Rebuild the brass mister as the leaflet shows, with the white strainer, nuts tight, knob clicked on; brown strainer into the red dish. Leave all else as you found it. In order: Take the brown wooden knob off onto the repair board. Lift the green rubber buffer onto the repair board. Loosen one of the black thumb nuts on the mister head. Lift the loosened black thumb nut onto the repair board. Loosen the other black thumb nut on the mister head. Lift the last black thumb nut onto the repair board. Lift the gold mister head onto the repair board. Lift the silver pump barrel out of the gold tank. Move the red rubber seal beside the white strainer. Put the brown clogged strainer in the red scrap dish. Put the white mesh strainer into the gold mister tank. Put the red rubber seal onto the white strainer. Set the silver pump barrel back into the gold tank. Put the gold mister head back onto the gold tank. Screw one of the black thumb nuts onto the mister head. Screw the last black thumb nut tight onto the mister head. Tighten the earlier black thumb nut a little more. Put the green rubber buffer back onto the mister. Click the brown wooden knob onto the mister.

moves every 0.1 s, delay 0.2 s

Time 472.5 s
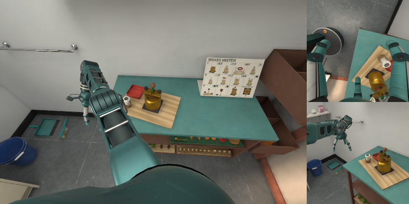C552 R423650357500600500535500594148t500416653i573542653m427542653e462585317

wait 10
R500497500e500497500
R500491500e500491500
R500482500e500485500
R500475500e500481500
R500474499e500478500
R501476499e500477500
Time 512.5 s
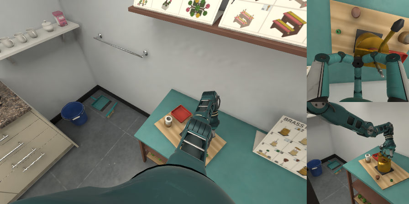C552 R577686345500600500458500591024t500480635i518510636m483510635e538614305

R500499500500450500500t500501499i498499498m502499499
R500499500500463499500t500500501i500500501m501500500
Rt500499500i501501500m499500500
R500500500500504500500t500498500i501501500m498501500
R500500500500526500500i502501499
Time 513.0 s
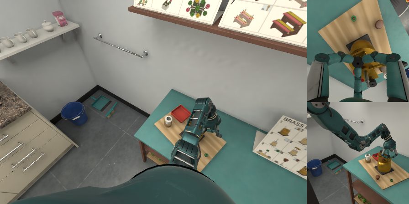C552 R577685345500600500404500526025t500479636i518510636m482510635e529630292

R500500500500544500500t500498500
R500500501500553500500i501501500
R500500500500557500500
R500499499500550500500t500500501m499500501
R501499499499537500500t500506498i494496497m506497497
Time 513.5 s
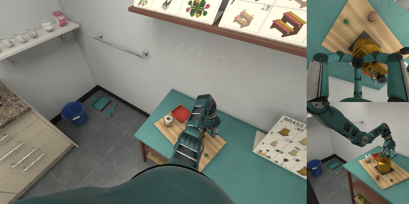C552 R577686346500600500428500569030t500477636i520512635m480511635e533623300

Rt500502501i499499501m501499501
R500499500500496501500t500503499i496498499m504498499
R499499500500474501500t500508495i489494493m510494494
R499500500500456500500t500513491i483490486m516491487
R499500500500446500500t500510494i487492490m513493491
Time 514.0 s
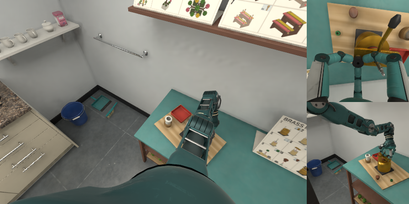C552 R577685346500600500470500595025t500479636i519511636m482510636e540610307

R500499500501443500500t500508495i489494492m511494492
R500499500500450499500t500504498i494497497m506497497
R500499500500462499500t500499500i499500500m501500500
Ri501500500m499500500
R500500499501504500500t500499500i501501500m499501500
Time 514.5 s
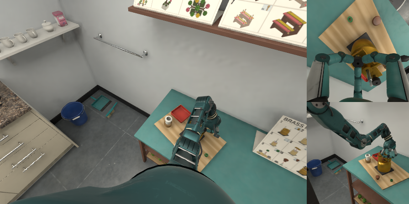C552 R577685345499600500407500538023t500480635i517510635m483510635e530628294

R500500500501526500500t500499499i501501499m499501499
R500500500500544500500
R500500501500554500500
R500500500499557500500
R501500499499550500500t500500501i501501501m499501501
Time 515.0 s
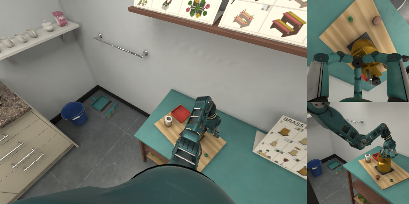C552 R577685346500600501415499553027t500478635i519511635m481511635e531626297

R501499499499537500500t500506498i492496496m507496496
R500499499t500513493i484491489m516491489
R500498500500496500500t500517489i479488483m521488483
R500498500500474500500t500514491i482490486m518490486
R500499500501456500500t500512492i484491488m516491488
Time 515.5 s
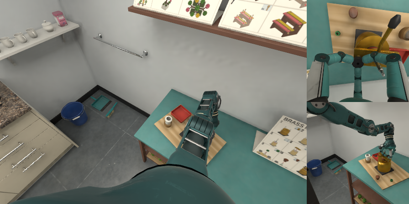C552 R577686345500600500473500596023t500480635i517510634m483510634e540609308

R500499500501446500500t500510494i486492490m514492491
R500499500500443500500t500509495i488493492m512493492
R500499500500450499500t500504497i494496496m506496496
R500499500500463499500t500500499i499500500m501500500
Rt500499500i501500500m499500500
